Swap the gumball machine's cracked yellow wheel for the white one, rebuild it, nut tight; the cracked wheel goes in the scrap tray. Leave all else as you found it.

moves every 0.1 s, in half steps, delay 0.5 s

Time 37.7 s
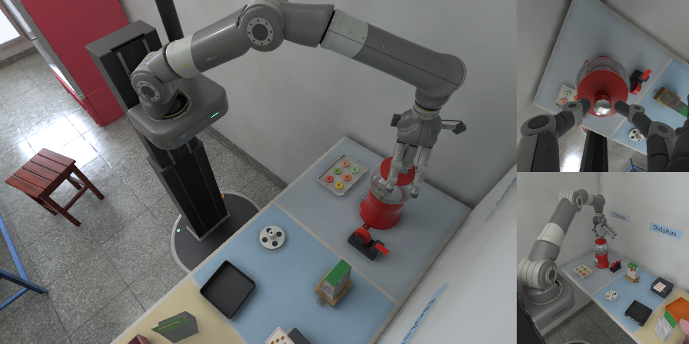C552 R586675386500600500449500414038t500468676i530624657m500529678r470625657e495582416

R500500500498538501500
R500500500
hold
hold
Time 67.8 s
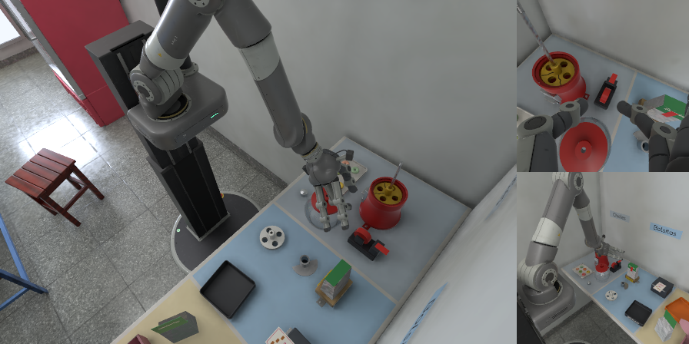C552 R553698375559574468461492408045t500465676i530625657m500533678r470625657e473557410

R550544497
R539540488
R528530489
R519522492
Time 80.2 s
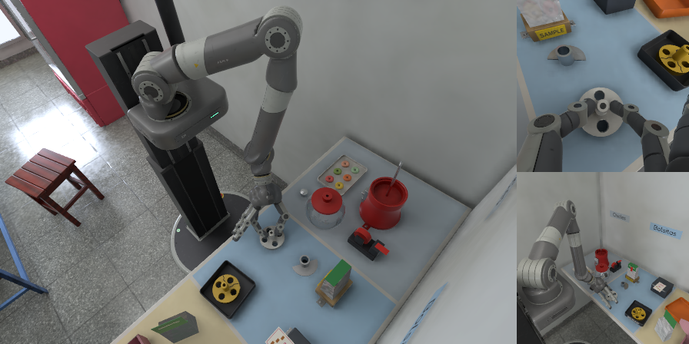C552 R486742366508574433402493481021t500476676i530624657m500520677r470624657e503595426

R504442502500490500500i500494504r500492505
R510416502500482500500r500492505
R526402506500474500500r500492505
R545396509500472500500i500497502r500492505e433388520
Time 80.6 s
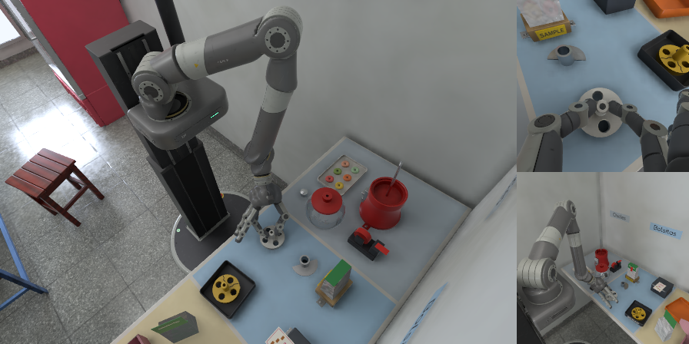C552 R486741366508574433402493481015t500479675i530615666m500517677r470615665e503595426

R562398511500472500500i500495503r500493504e424394528
R577404516500472500500
R585414517500474500500
R594424517500476500500
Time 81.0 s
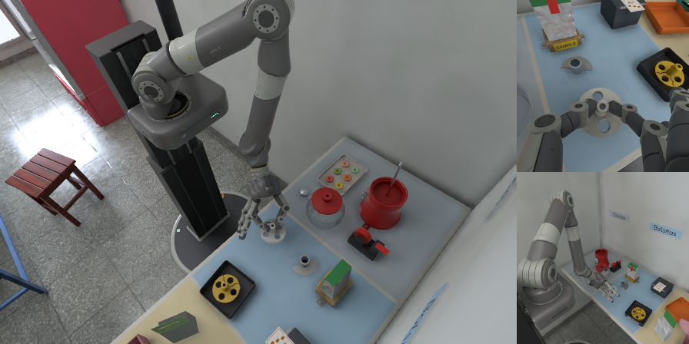C552 R489724367517574435406493468015t500479675i530608670m500517677r470606671e494577427

R599430521500478500500i500498501r500498501
R603434523499476498500
R603436520499474498500
R603436520500474500500
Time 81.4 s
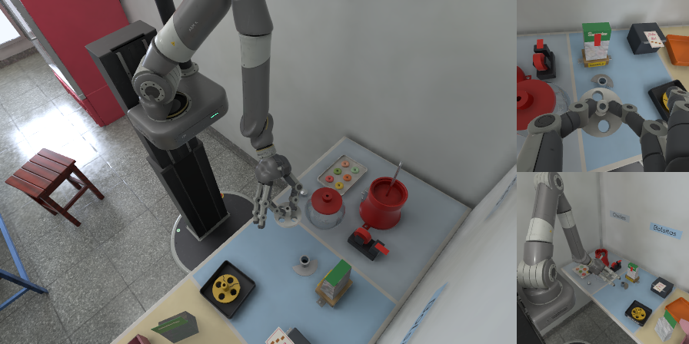C552 R505703370530574440414493449015t500479675i530603673m500517677r470599675e477555433

R603434520500476500500i500498501r500499500
R603434523499476498500
R603434523500476497500
R602436521502476499500i500498500r500498501
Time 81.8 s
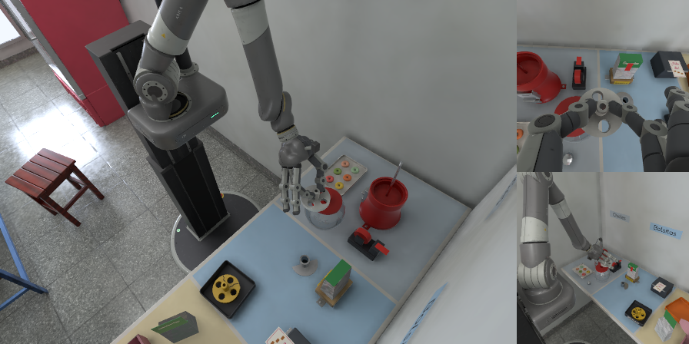C552 R528688375540574446425493434015t500479675i530602674m500517677r470598675e468548439

R603438520500476500500
R608442521499476498500i500498501
R602456521499476498500i500496502r500499500
R591474517500472500500
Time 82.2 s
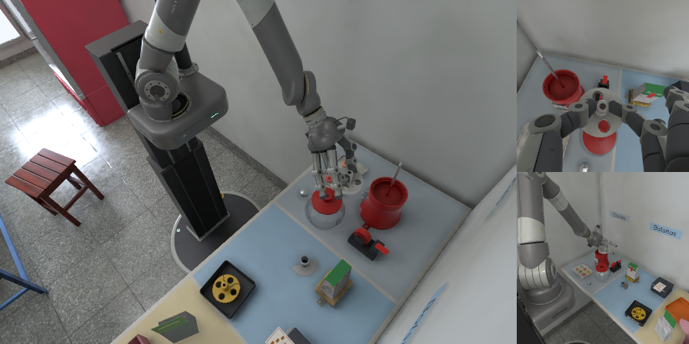C552 R551674380550574455439493421015t500479675i530600674m500517677r470597676e464546444

R566498510502472499500
R537518503502476499500
R513520500500484497500
R501510502500492497500
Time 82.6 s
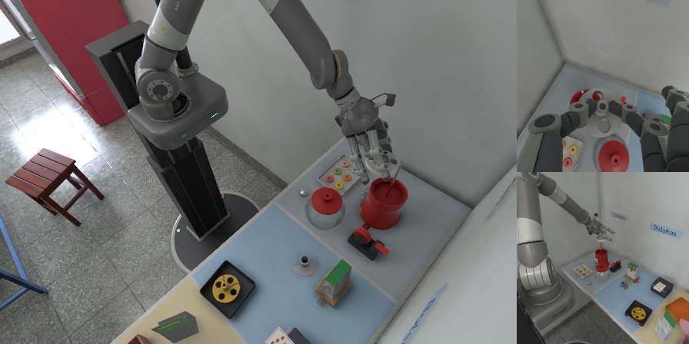C552 R575662384557574464454493411015t500479675i530598675m500517677r470595677e469549449

hold
R498498501
hold
R499506498
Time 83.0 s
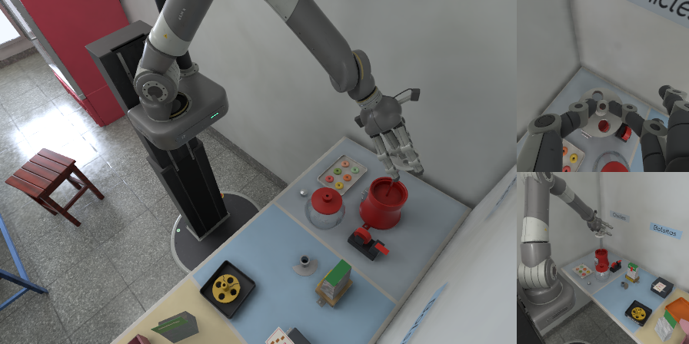C552 R585664386562574475470492405015t500479675i530595676m500517677r470594676e471551435

R499514498
R499520498
R500518500
R500512500
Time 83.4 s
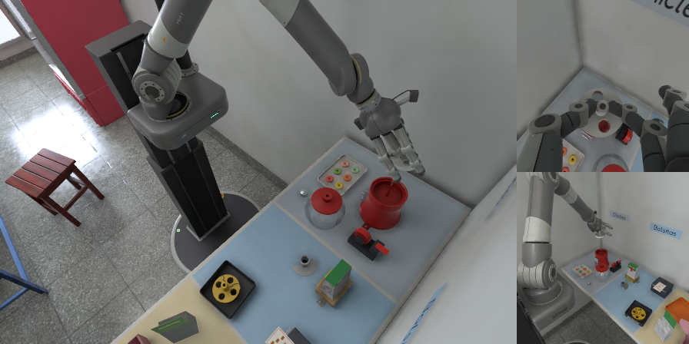C552 R585664386563574475471493404015t500479675i530595676m500517677r470594676e471550432

hold
hold
R498500501
hold
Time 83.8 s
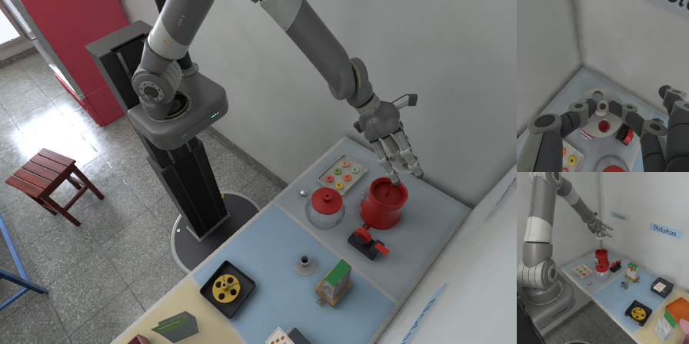C552 R585668386563574476471493404015t500479675i530595676m500517677r470594676e472551429

R500510500
R500526500
R499544498
R499558498
R500568500
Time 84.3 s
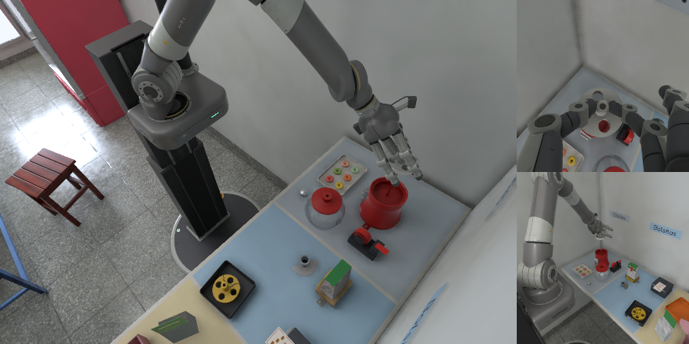C552 R585668386563574476471493404015t500479675i530595676m500517677r470594676e472551428

R500570500
R500572500
R500574500
R500574500
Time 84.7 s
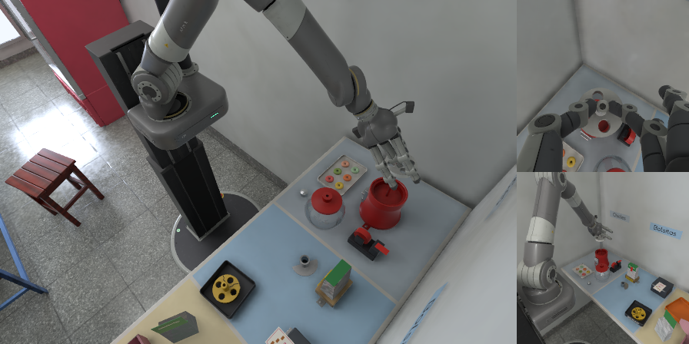C552 R585676386563574475471493405015t500479675i530595676m500517677r470594676e475555421

R500572500
R500566500
R497556500
R497542500
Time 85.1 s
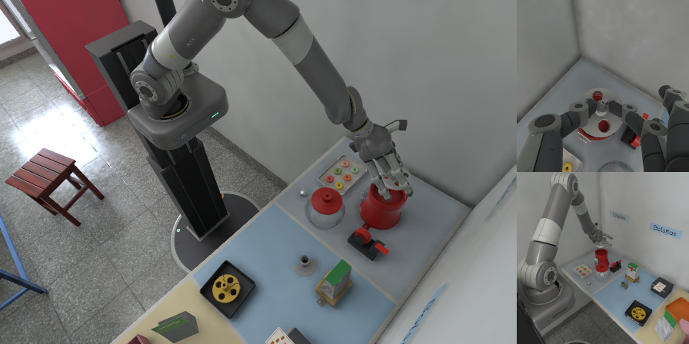C552 R585692386563574475471493405015t500479675i530595676m500517677r470594676e481565410

R500530500
R498518501
R498506501
hold
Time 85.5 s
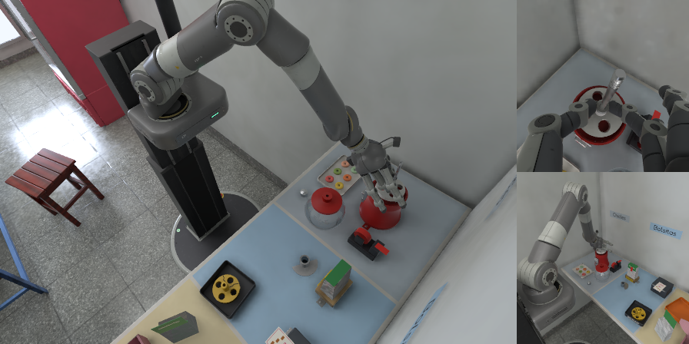C552 R585707386563574475471493405015t500479675i530595676m500517677r470594676e486575403

hold
hold
Rt500506498m500490496
Rt500499500m500499500
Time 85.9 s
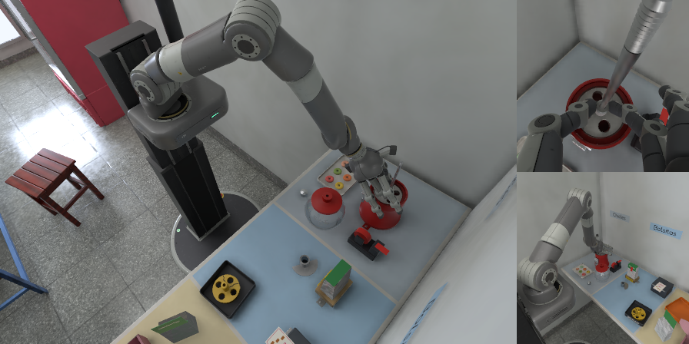C552 R585713386563574475471493405015t500479675i530595676m500517677r470594676e488579401

Rt500498500m500501500
Rt500497500m500502500
Rt500497500m500503500
Rt500492500i500509496m500510500r500509496
Rt500486500i500517491m500516500r500517491
Rt500488501i500521487r500517491
Rt500491501i500518487m500509501r500516489
Ri500512491r500514490
Ri500509493r500511491
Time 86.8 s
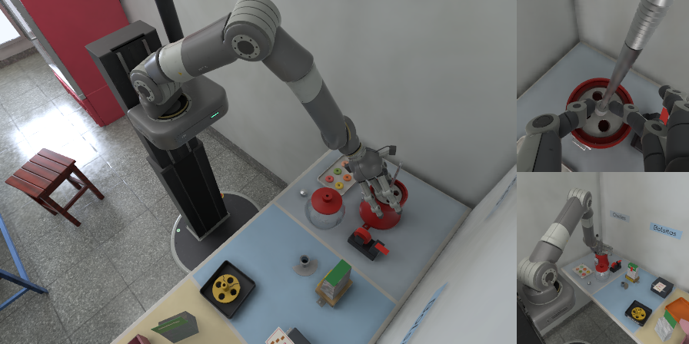C552 R585713386563574476471493404022t500475675i530595676m500521677r470595676e488579401

Rr500508494
R491492502i500503497
R474474506i500501499
R457458508500502500500i500501499
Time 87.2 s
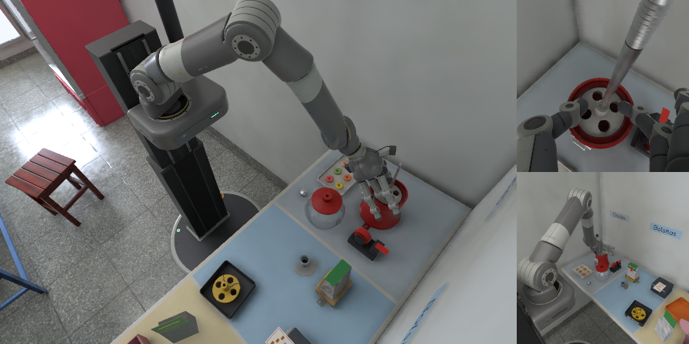C552 R585713386563574475471493404049t500463676i530617663m500535678r470614665e488579401

R441454508500506500500i500503497r500502498
R421462499500510500500
R398476485501512502500
R380488470501512502500
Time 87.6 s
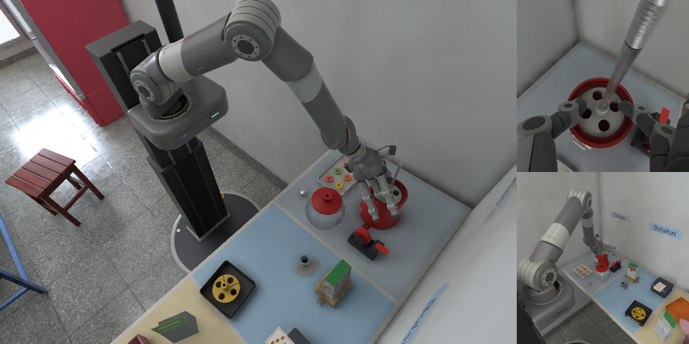C552 R583712386563574476471493404051t500462676i530623658m500536678r470624658e486576401

R374496463498512501500
R374502457498512501500
R381506449500512500500
R387506436500514500500
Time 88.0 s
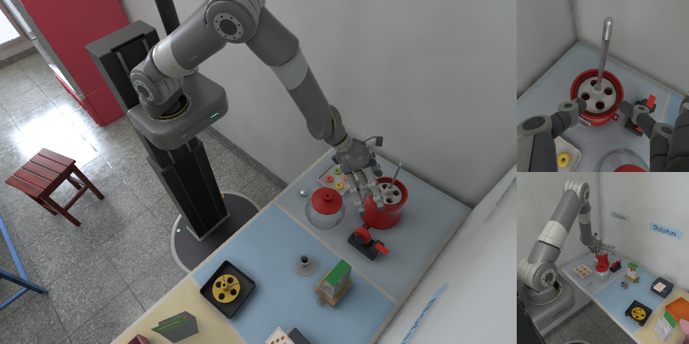C552 R568703387562574472466493406051t500462676i530622659m500536678r470623659e476564401

R397504419500516500500
R414508405500516500500
R435514393498518501500
R453534398500518503500
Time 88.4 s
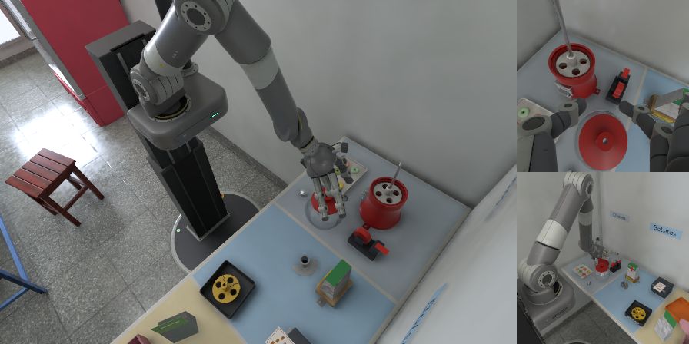C552 R541702379558574466458492410051t500462676i530622659m500536678r470623659e464558393

R468558422500518503500
R479580447498516501500
R490590467497514500500
R493596480499512498500
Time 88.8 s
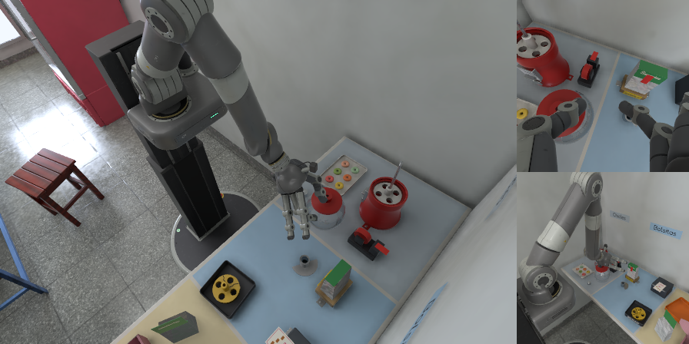C552 R519704360554574460447492415051t500462676i530622659m500536678r470623659e454558383

R494598490500510500500
R497590497498508501500
R500574500
R501556502500502500500
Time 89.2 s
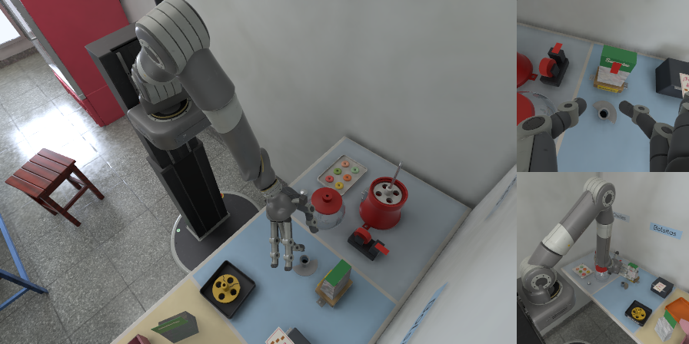C552 R513718344548574453437492423051t500462676i530622659m500536678r470623659e457573371

R500540500
R500524500
hold
hold
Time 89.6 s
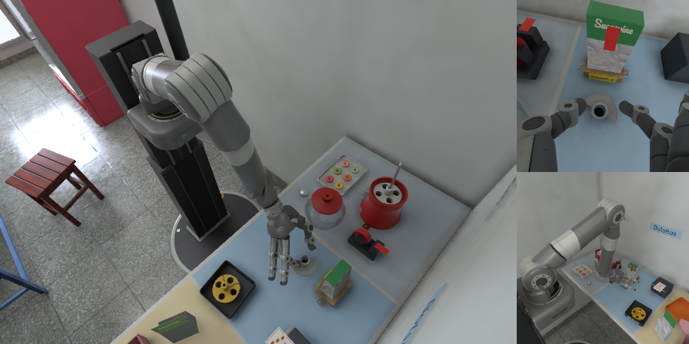C552 R512738342545574450432491427051t500462676i530622659m500536678r470623659e464592363

hold
hold
Rt500509500i500503498m500491500r500502498
Rt500512500m500487500
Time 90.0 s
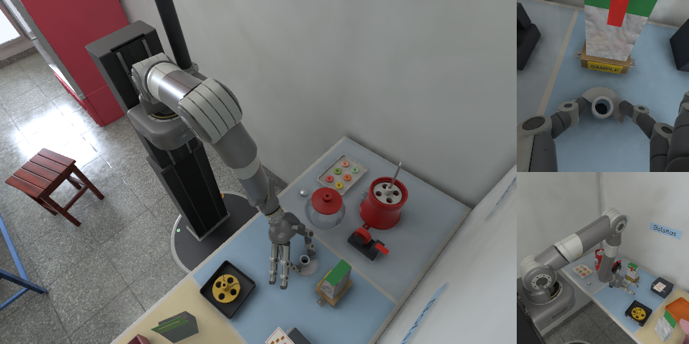C552 R512746342545574449432491427051t500462676i530622659m500536678r470623659e465598362

Rt500513500m500487500
Rt500503499i500501499m500496499r500502498
Rt500506498i500497503m500490497r500500499
Rt500511496i500493506m500482493r500497503
Rt500515495m500478492r500494505
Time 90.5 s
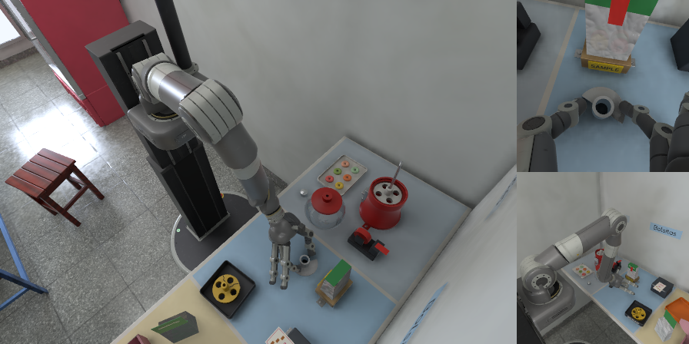C552 R512745342545574449432491427044t500465676i530623658m500532679r470623659e465598362

Ri500492506r500493505
R498488501t500515495i500492506r500492506
R498468501500498500500i500492506r500493505
R499442498500492500500i500492505r500493505
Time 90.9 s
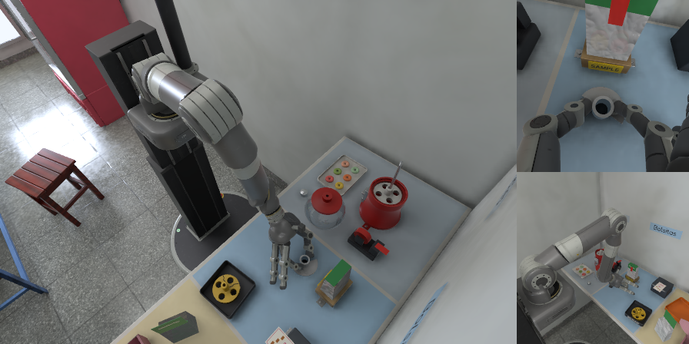C552 R512745342545574449432491427030t500472676i530623658m500525678r470620661e465598362

R499416498500488500500i500492505r500495503
R501396502500484500500i500492505r500498501
R507384505500480500500i500492505
R519380510500478500500r500497501
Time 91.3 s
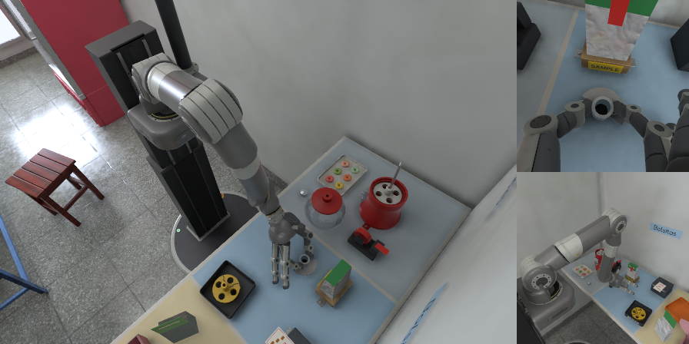C552 R512744342545574450432491427028t500473675i530613666m500524677r470612667e464595362

R531382518500478500500
R545390528500478500500r500495503
R560398536500482500500r500494503
R573410543500486500500
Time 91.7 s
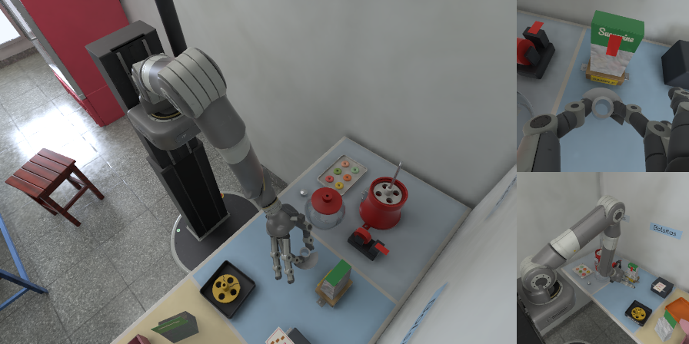C552 R512724342550574454440491421028t500473675i530604672m500524677r470606671e455574369

R584424549502486499500
R591436554502488499500r500497501
R593444557500488500500
R596450560500488500500r500497501
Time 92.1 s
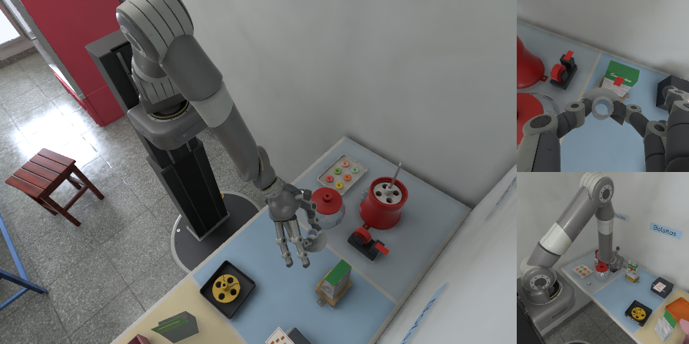C552 R520699347556574462453491412028t500473675i530600675m500524677r470602673e446554383

R599454560500490500500
R599454560500490500500
R599454560500490500500
R596456560499490498500
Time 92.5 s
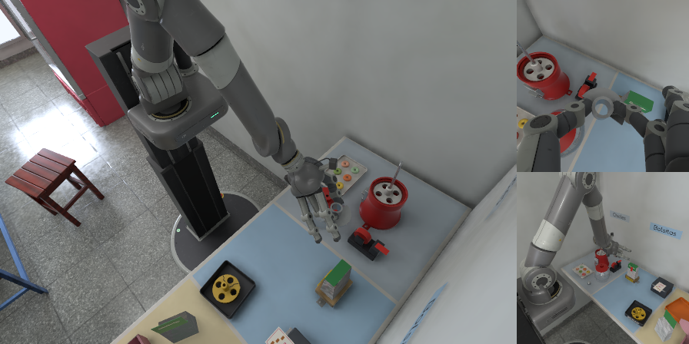C552 R539683358560574468462491408028t500473675i530599675m500524677r470597675e450547397

R595458559499490498500
R584472552
R568490542500498500500
R543506529500502500500
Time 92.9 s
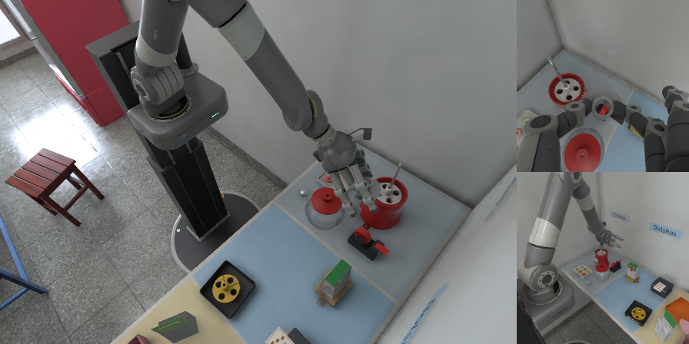C552 R561673371562574474470492405028t500473675i530599675m500524677r470595676e458546411

R520512512499512498500
R505510503499514498500
hold
hold
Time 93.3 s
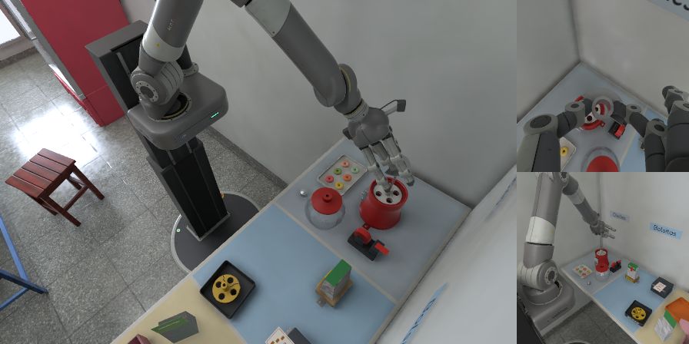C552 R580666383563574477475491404028t500473675i530599675m500524677r470595676e468549425

hold
hold
hold
R500520503
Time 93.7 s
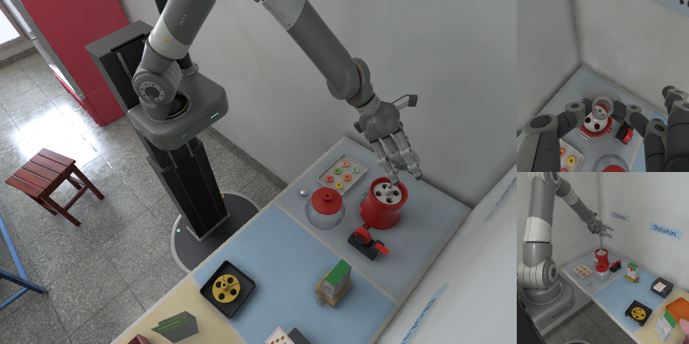C552 R585668386562574473469491405028t500473675i530599675m500524677r470595676e473552434

R501544502
R503566500500498500500
R502580499500496500500
R500588500e537542448
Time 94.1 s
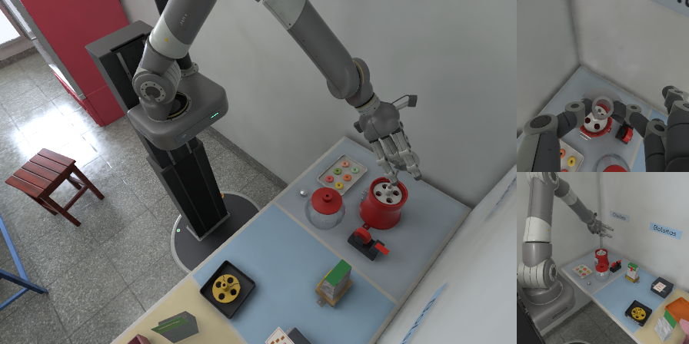C552 R585668386562574473468491406028t500473675i530599675m500524677r470595676e473552434

R498590501500496500500e538548452
R500584503e534550453
R500572500502498499500e527546461
R499550498
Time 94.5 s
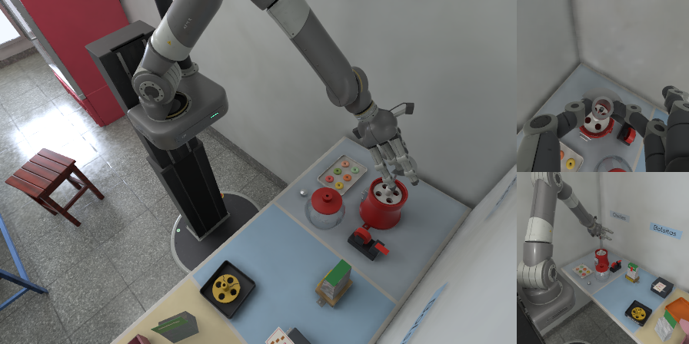C552 R585679386562574473469491405028t500473675i530599675m500524677r470595676e479558426

R497532500
R497524500
R498522501
R500528500
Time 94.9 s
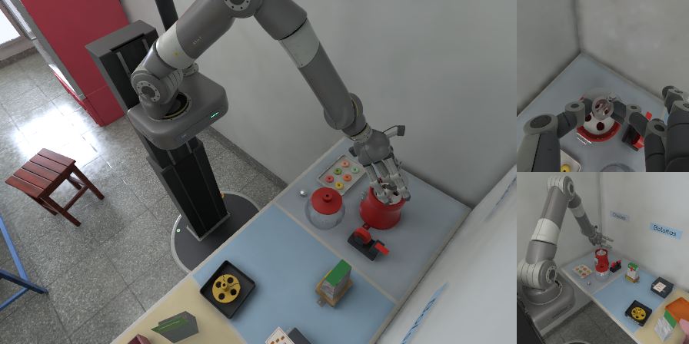C552 R585698386562574474471491405028t500473675i530599675m500524677r470595676e486568417

R500532500
R499530498
R499524498
R498512501
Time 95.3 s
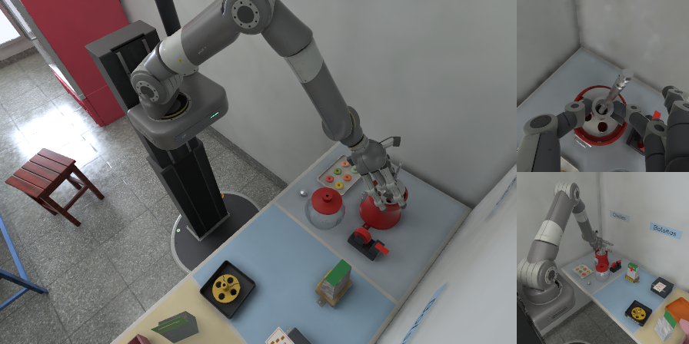C552 R585706386563574475472491404028t500473675i530599675m500524677r470595676e489573414

hold
R498500501
hold
Rt500511497m500485495
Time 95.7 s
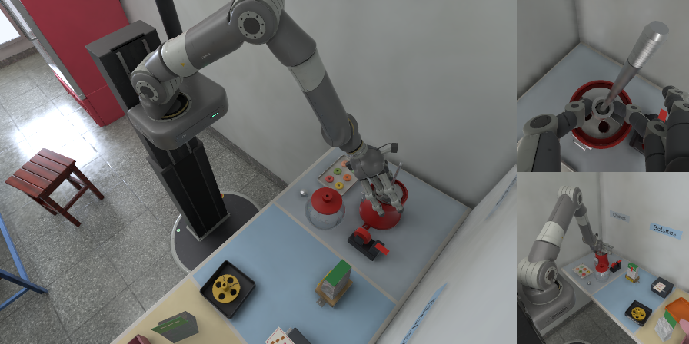C552 R585712386562574475472491404028t500473675i530599675m500524677r470595676e491577412

Rt500504499m500495499
Rt500499500m500501500
Rt500498500m500502500
Rt500496500m500502500
Rt500496500m500503500
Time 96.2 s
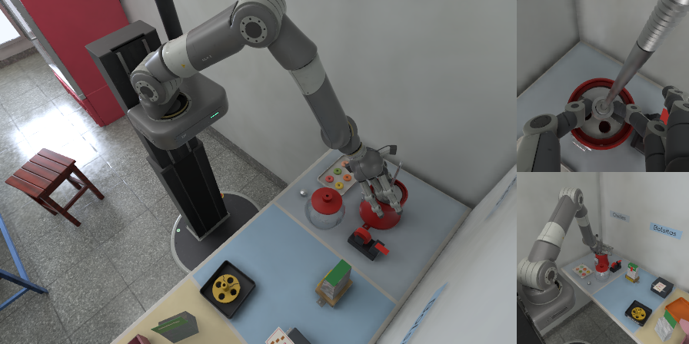C552 R585713386563574475472492404028t500473675i530599675m500524677r470595676e491578412

Rt500489500i500512492m500511500r500514493
Rt500491500i500515491r500520489
Ri500516490r500522486
Ri500514490r500516489
R497498500i500507494r500511491
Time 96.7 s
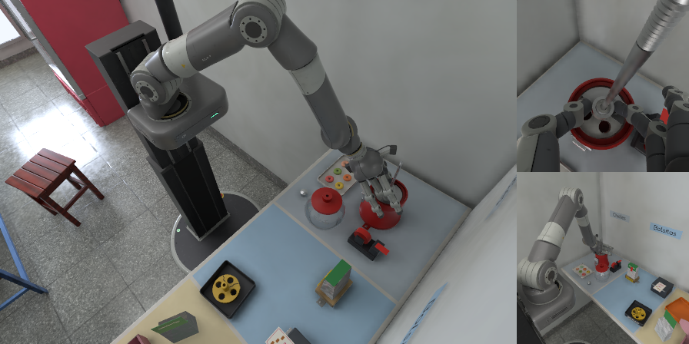C552 R585713386563574475472492404035t500469676i530599675m500527678r470595676e491578412

R485484505i500505496r500507494
R468468509i500505496
R454456510r500505496
R442454510503502503500i500505496
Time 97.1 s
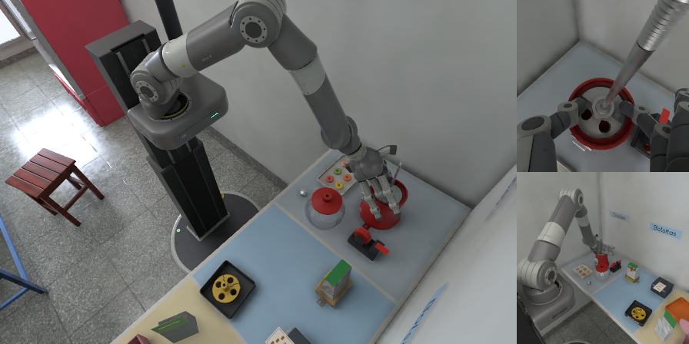C552 R585713386563574475472492404053t500461676i530617664m500537678r470617663e491578412

R420462508505506503500
R397472506507508505500r500501499
R382480500507506505500
R378486496507506505500i500502498
